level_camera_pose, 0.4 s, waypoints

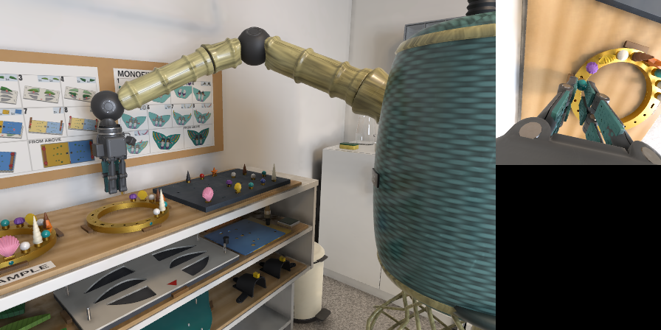R -391 258 898, 0 100 0, 72 0 -70, 15. Base. Camera 1162, 0 21 98, 100 0 0
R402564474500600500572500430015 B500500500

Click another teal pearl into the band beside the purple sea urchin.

R402566474500600500572500430000
